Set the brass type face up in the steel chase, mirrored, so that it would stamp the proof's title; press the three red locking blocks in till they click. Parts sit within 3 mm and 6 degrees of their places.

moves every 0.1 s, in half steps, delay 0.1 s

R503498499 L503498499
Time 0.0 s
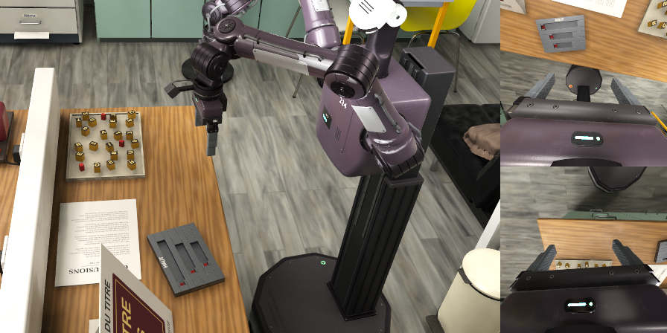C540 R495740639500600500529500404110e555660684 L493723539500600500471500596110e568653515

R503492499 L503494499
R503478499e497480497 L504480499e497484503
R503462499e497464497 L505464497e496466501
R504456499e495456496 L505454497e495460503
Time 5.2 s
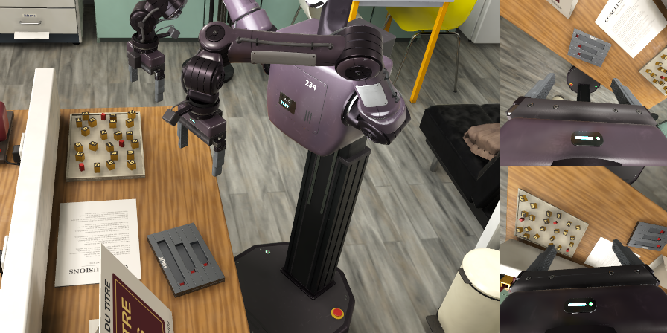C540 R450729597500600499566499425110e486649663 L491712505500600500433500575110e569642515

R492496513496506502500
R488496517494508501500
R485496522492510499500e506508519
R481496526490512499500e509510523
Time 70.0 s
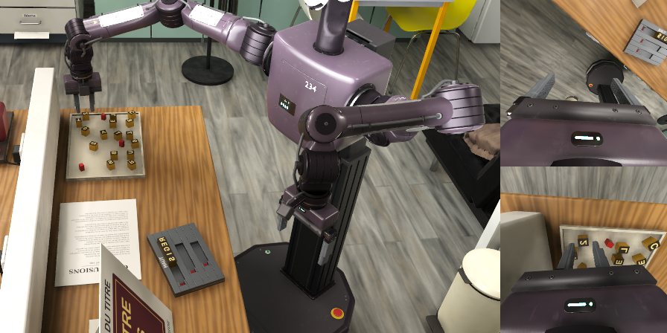C540 R393791653500600500595500532033e462699666 L548728461500600500433500575110e618654490

hold
R502506498
R502514498
R502518498
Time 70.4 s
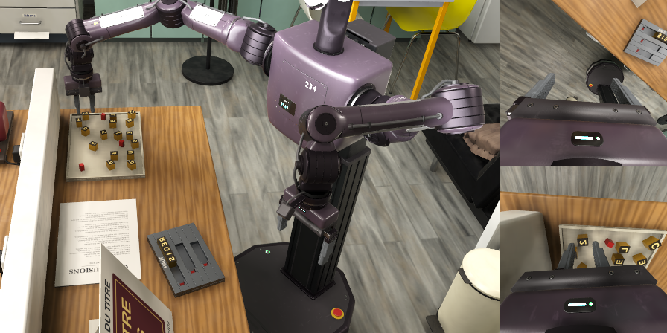C540 R393793653500600500595500532033e462700666 L548728461500600500433500575110e618654490

R502518498
R504514500
R504508500
R504504500
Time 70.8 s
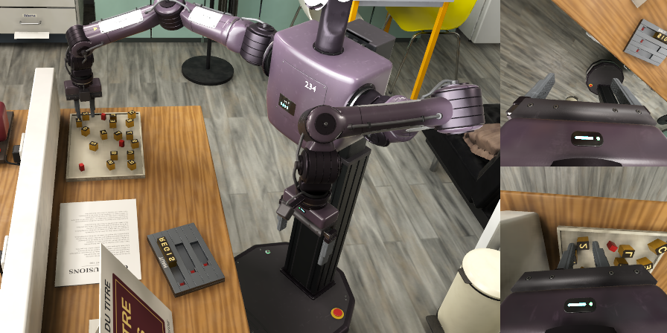C540 R393796653500600500595500532033e462700665 L548728461500600500433500575110e618654490

hold
hold
hold
R502496500500498500467
hold
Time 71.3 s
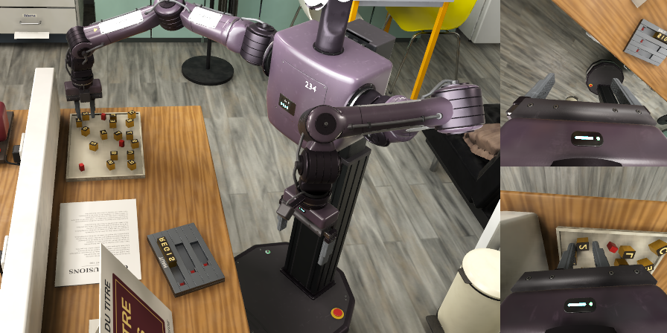C540 R393797653500600500595500532033e462701665 L548728461500600500433500575110e618654490

hold
hold
hold
hold
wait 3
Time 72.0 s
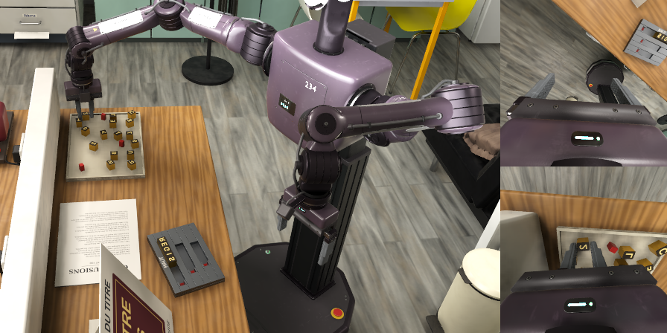C540 R393797653500600500594500533022e461701665 L548728461500600500433500575110e618654490

hold
R504494500
R504484500
R504472498
R504464498
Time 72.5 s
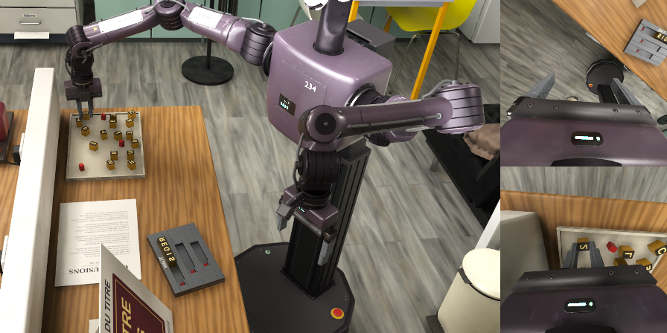C540 R393795653500600500594500533021e462700666 L548728461500600500433500575110e618654490

R507460493
R514464484
R533474462
R552486436
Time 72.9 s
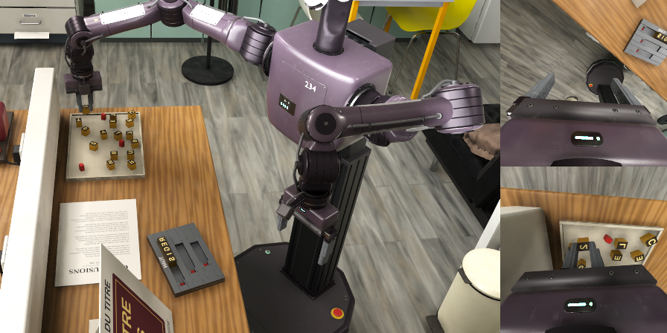C540 R395788650500600500594500533021e464699669 L548728461500600500433500575110e618654490

R567494413500498500500
R576496400500496500500
R583498393
R583498391498496500500
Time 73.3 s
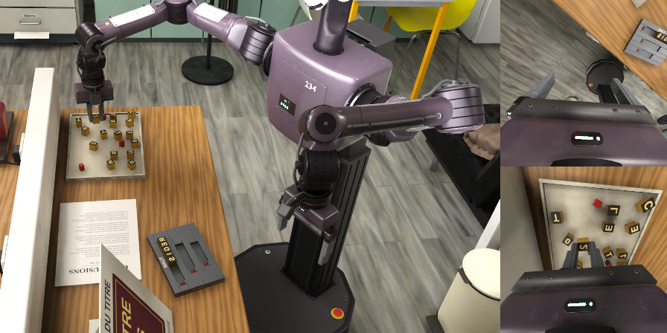C540 R407787633500600501594500534021e466700673 L548728461500600500433500575110e618654490

R583498393
R583498391498498498500
R583500391500496498500e470482448
R583498391e467482438
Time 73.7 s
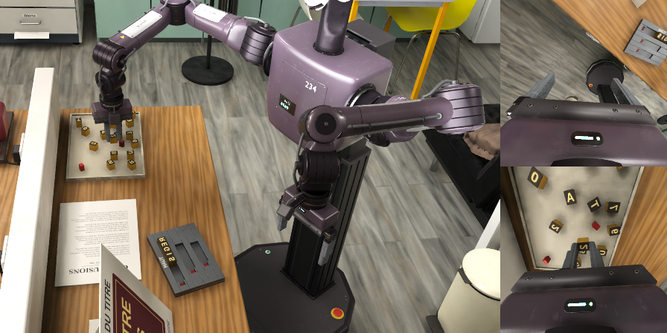C540 R427787606500600500593500536021e462698666 L548728461500600500433500575110e618654490

R581498391500498500500e467482426
R583498391498496500500e468486414
R583498393e472488410
R583498395498498498500e478488399
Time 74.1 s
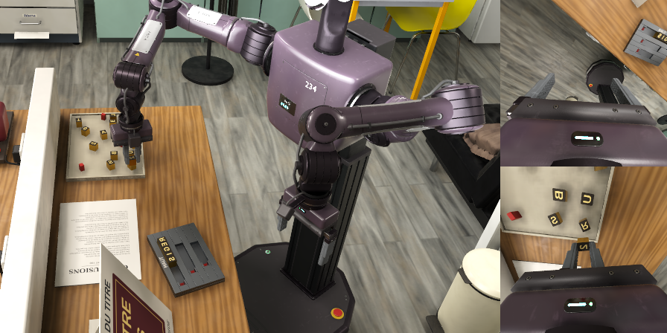C540 R445787582499600500592500539021e456694649 L548728461500600500433500575110e618654490

R583498393500496498500e483480385
R581498393500496500500e492478378
R581498393e502488377
R581498395498498500500e512502383
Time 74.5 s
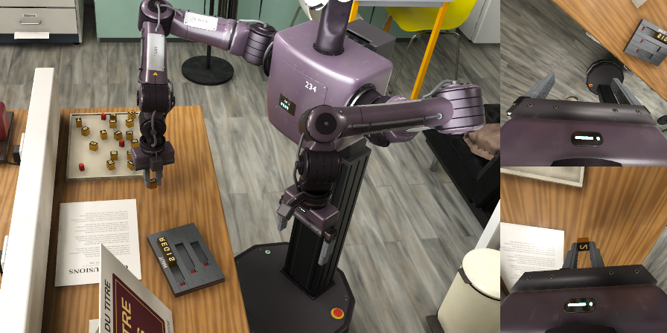C540 R463787558500600501591500541021e454691623 L549728461500600500433500575110e618654490

R581498395498496500500e524500380
R581498395e539488376
R576498398500496500500e548488383
R572498404e553500395
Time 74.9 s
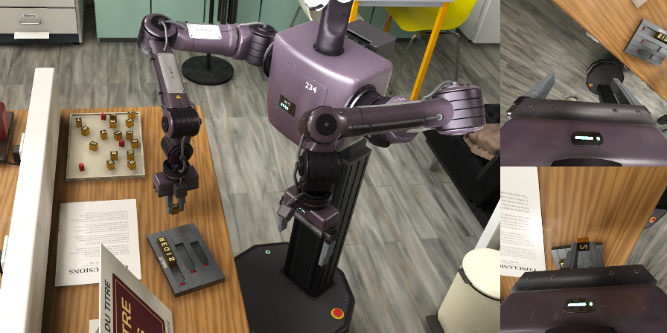C540 R478787537500600500591500542021e459690603 L549728461500600500433500575110e618654490

R562502423498498500500e548510417
R543504447498498500500
R524506471
R509508491
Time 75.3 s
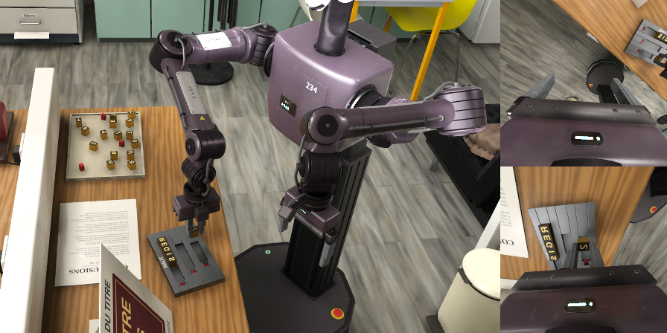C540 R492788519500600501590500544021e469690584 L549728461500600500433500575110e618654490

R502506500
R498504504
R500502504
hold
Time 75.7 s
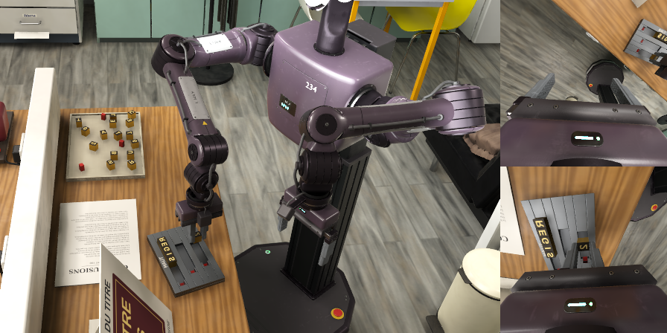C540 R493790518500600500590500544021e470692583 L549728461500600500433500575110e618654490

hold
R500498502
hold
R500502504
R500508504
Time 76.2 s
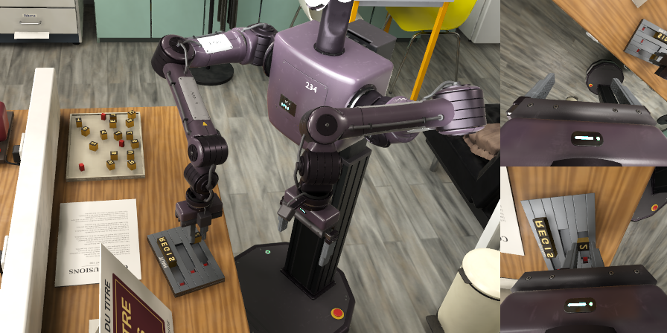C540 R493790518500600500590500544021e470692583 L549728461500600500433500575110e618654490

R500512502
R500516502
R500518504
R499518506
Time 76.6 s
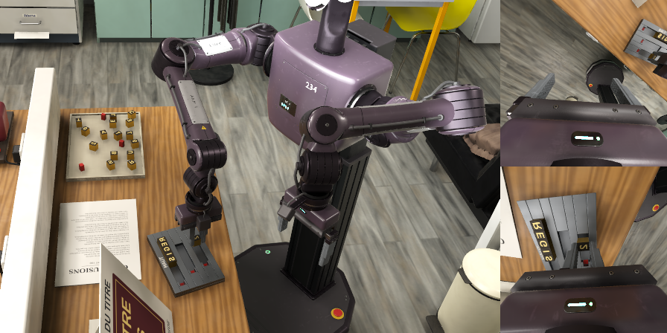C540 R493794518500600500590500544021e470694582 L549728461500600500433500575110e618654490

R499514506
R499512506
R499508506
R499504506
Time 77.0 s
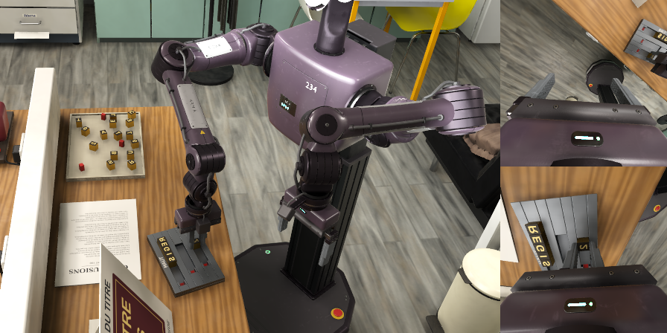C540 R492797518500600500590500544021e470696582 L549728461500600500433500575110e618654490

hold
hold
hold
R500500502500500500512
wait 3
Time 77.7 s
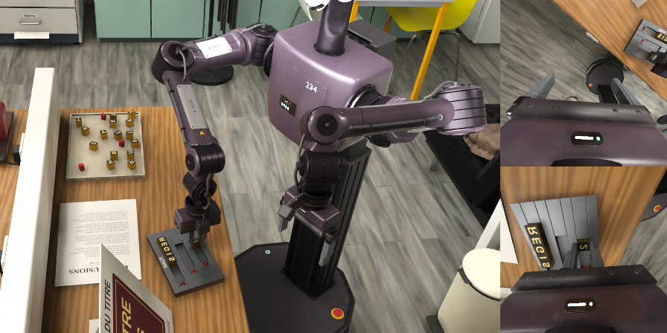C540 R492797519500600500590500544021e470696582 L549728461500600500433500575110e618654490

hold
hold
R502494502
R502486504
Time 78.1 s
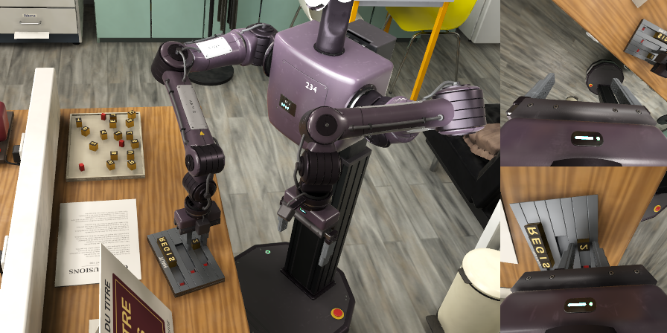C540 R492797518500600500590500544033e470696582 L549728461500600500433500575110e618654490

R499476506
R497468508500502500500
R485466520500510500500
R469468539500522500500
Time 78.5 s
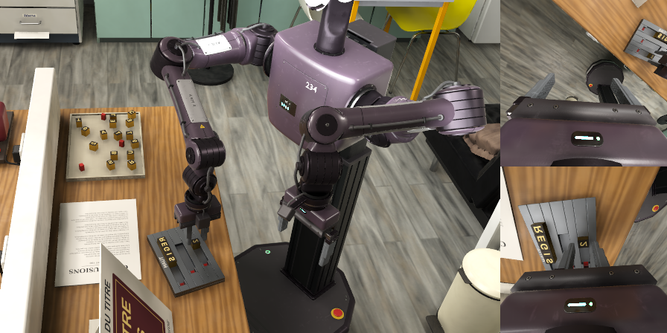C540 R491791520500600500591500541033e468693585 L549728461500600500433500575110e618654490

R448478562500538500500e462486562
R429490586500552500500e454494585
R418496601500560500500e452504603
R415498605500562500500e459508610
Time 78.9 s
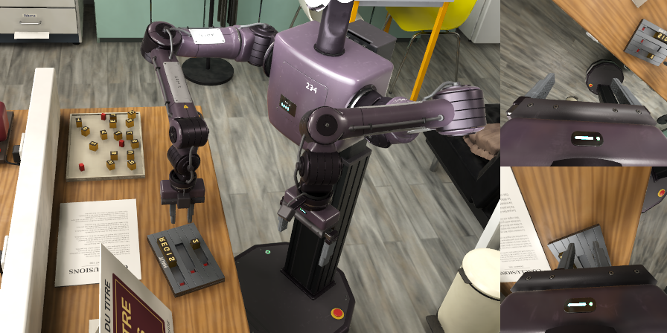C540 R479788534500600500599500512033e461691598 L549728461500600500433500575110e618654490

R415500607500562500500e471508611
R415500605500564500500e481508611
R415498605500564500500e492508606
R415498607502562500500
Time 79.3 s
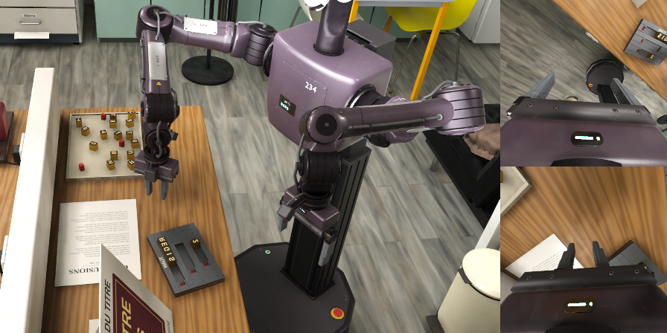C540 R460788557500600500593500464033e454693624 L549728461500600500433500575110e618654490

R415500607502562500500
R413500605500564500500
R415500605500564500500e517512579
R415498605500564500500e520508569
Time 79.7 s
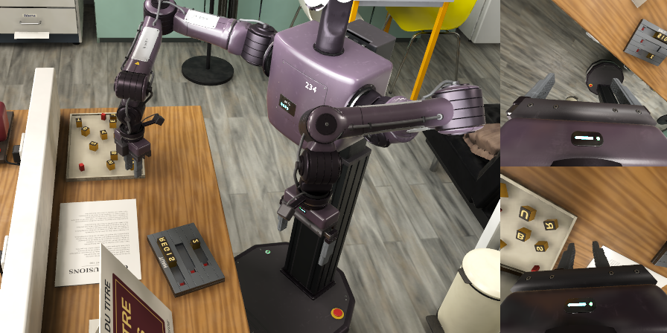C540 R438788584500600500560500420033e456696651 L549728461500600500433500575110e618654490

R415498603500562500500e520508555
R415498603502562500500e517510542
R415498603502562502500e514508532
R415500605502564502500e511504523
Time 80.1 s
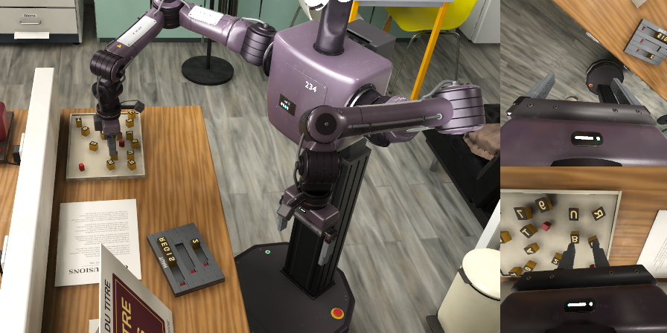C540 R419788606500600500516500401033e461698663 L549728461500600500433500575110e618654490

R415498603500562502500
R418498599500560500500
R431502587502554500500
R448506564502540502500
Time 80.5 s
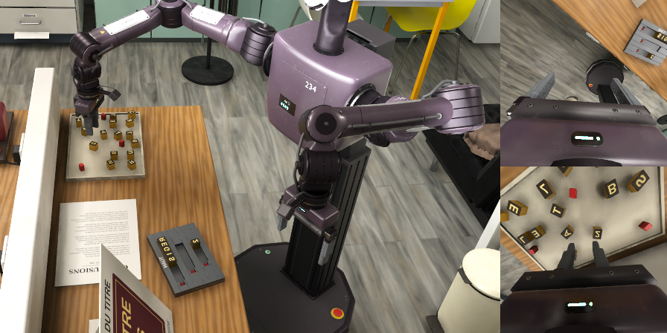C540 R402788626501600500475500403033e462699665 L548728461500600500433500575110e618654490

R467506540500526502500
R485506520500512502500
R497506506
R502504500502500500500
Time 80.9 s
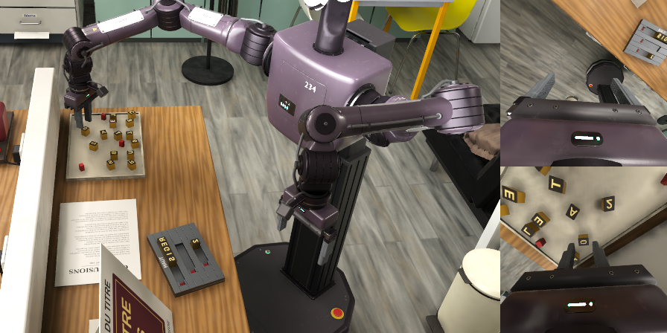C540 R396790634500600500459500409033e461700663 L548728461500600500433500575110e618654490

R502502498
hold
hold
hold
R502504502
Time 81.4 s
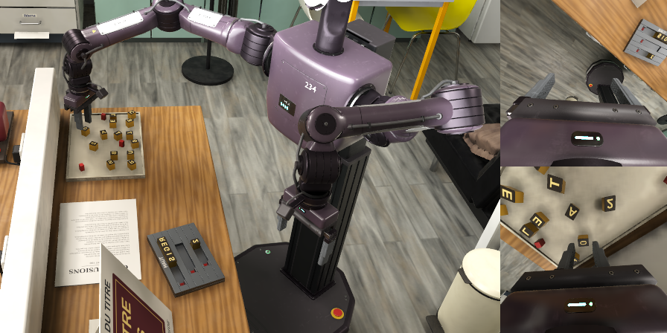C540 R395791634500600500459500409033e460701662 L548728461500600500433500575110e618654490

R502514502500502502500
R502520500
R502520500
R502514500
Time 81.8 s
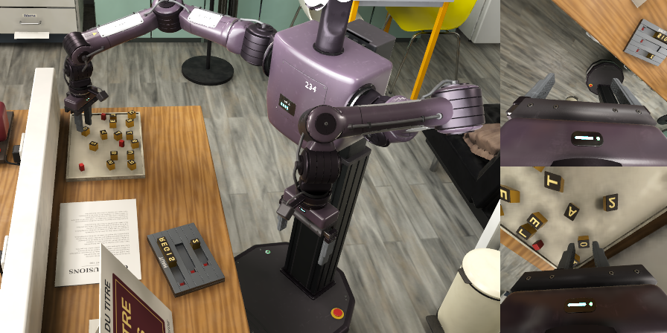C540 R395795634500600500458500409033e460702662 L548728461500600500433500575110e618654490

R504510500
hold
hold
hold
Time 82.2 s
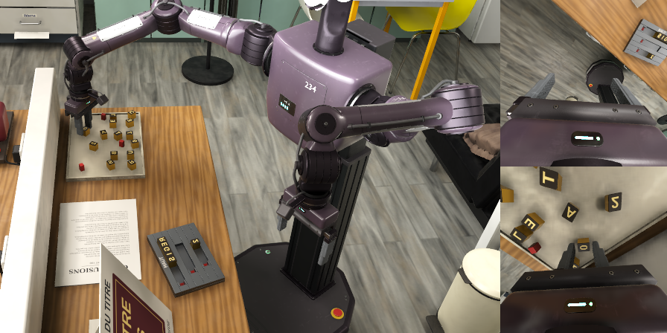C540 R395797634500600500458500409033e460702662 L548728461500600500433500575110e618654490

R504498500500500500467
hold
hold
hold
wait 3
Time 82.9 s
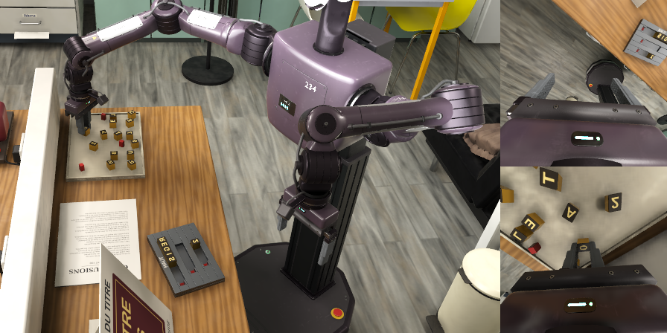C540 R395797634500600500458500409021e460702662 L548728461500600500433500575110e618654490

hold
R502492500
R502484500
R502474498
R504464498
R509460493500496500500
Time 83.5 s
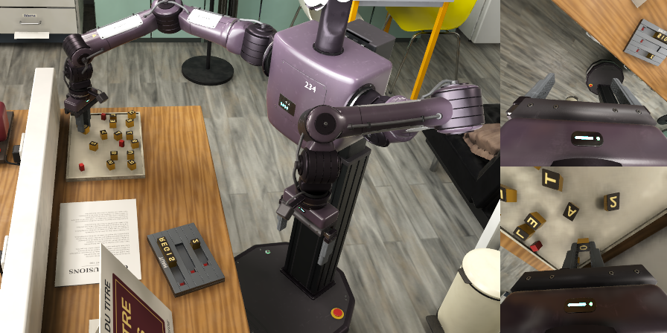C540 R395793634500600500458500409021e460701663 L548728461500600500433500575110e618654490

R516462484500490500500
R534474464500478500500e504488504
R556486438500464500500e504490504
R572494416500452500500e500492498
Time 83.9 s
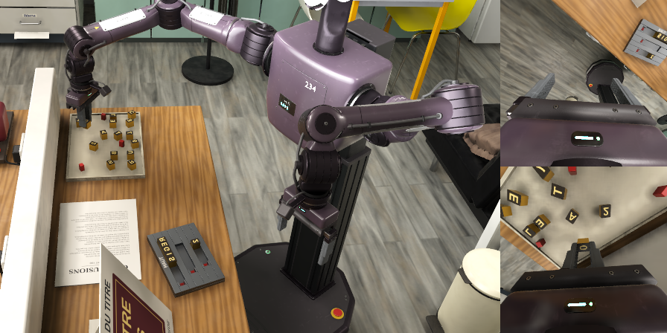C540 R400787628500600500470500405021e462699665 L548728461500600500433500575110e618654490

R584498401500442500500
R589498394500438498500
R589498394500438498500
R589498396498438498500
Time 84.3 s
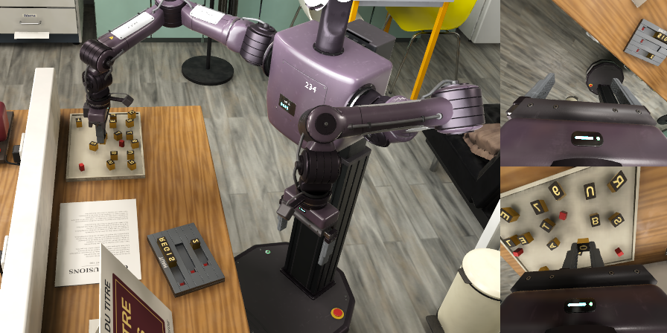C540 R416787609500600501508501400021e461698664 L549728461500600500433500575110e618654490

R591498396498438500500e478488445
R591498396500438500500e476482431
R589496394500438500500e476486417
R589498396500438498500e479488407
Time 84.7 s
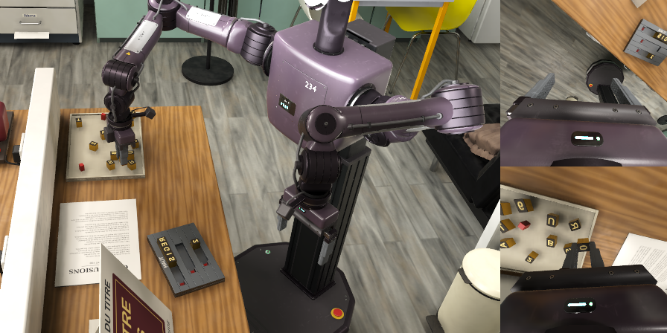C540 R438787583499600501558501419021e455695648 L548728461500600500433500575110e618654490

R589498396498438498500e485486402
R589498396498438500500
R589498396498438500500
R589498394500438500500
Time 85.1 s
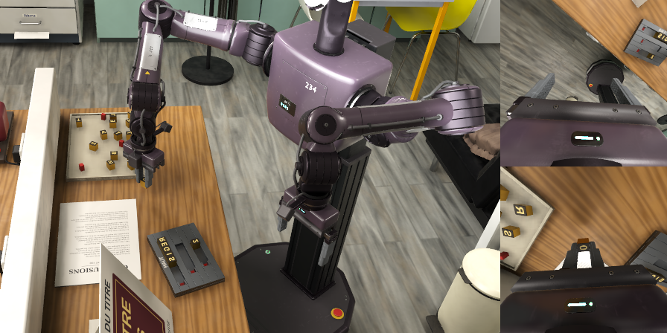C540 R457787559500600500589500455021e453693626 L549728461500600500433500575110e618654490

R589498396500438500500e521490378
R589498396498438500500e532488379
R587498397498438500500e542494384
R586498401498440500500e551496389
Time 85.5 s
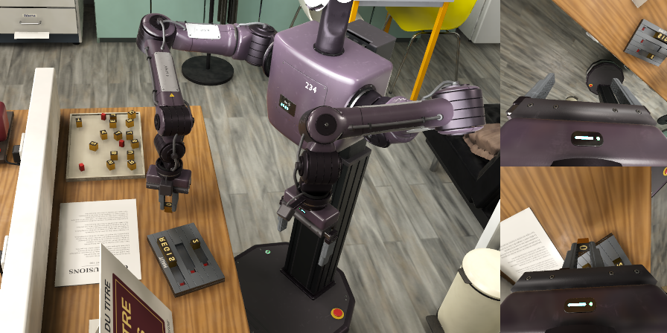C540 R476787536500600500600500501021e460691599 L549728461500600500433500575110e618654490

R579500409500444500500
R565500423500454500500
R546504449498468500500
R525506473498482500500
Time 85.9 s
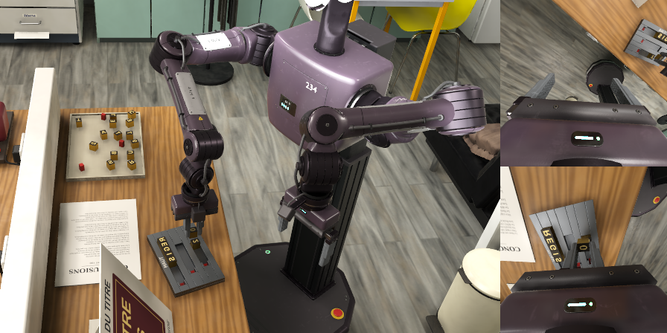C540 R493787516500600501592500539021e472691581 L549728461500600500433500575110e618654490

R509508491498492500500
R502506500
R500504502
R500502502
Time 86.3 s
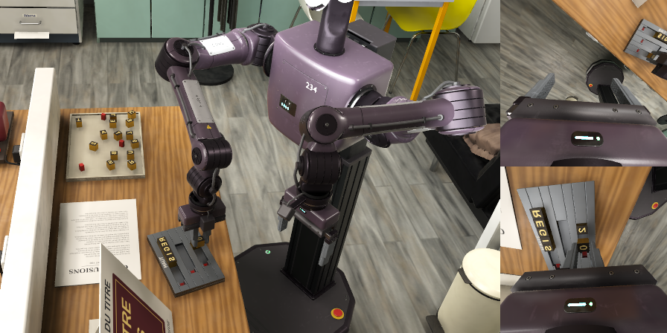C540 R495789514500600500589500545021e473692579 L549728461500600500433500575110e618654490

hold
R500498504
hold
hold
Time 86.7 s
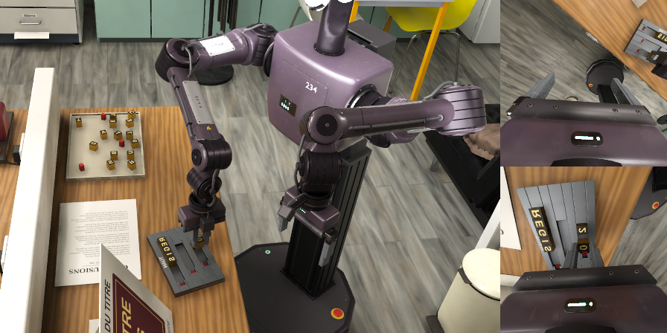C540 R495790514500600500589500545021e473692579 L549728461500600500433500575110e618654490

hold
hold
R498498504
R497500506
hold
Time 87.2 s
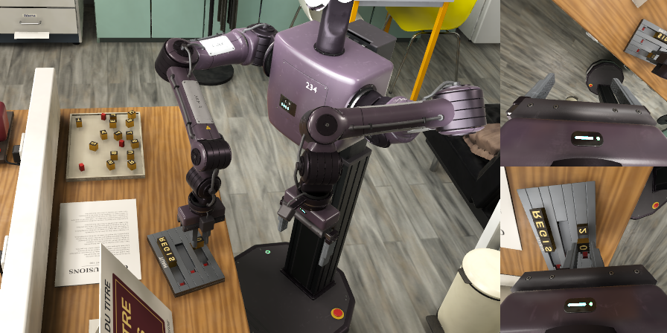C540 R494790514500600500590500545021e473692579 L549728461500600500433500575110e618654490

hold
hold
R502504504
R502510504
R500514504
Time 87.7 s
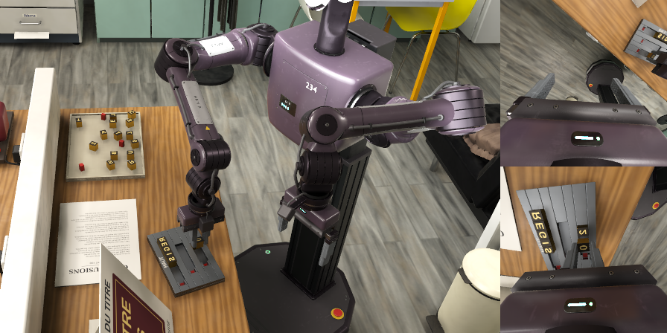C540 R494791514500600500590500545021e472693580 L549728461500600500433500575110e618654490

R500516504
R500518504
R497516506
R497514506
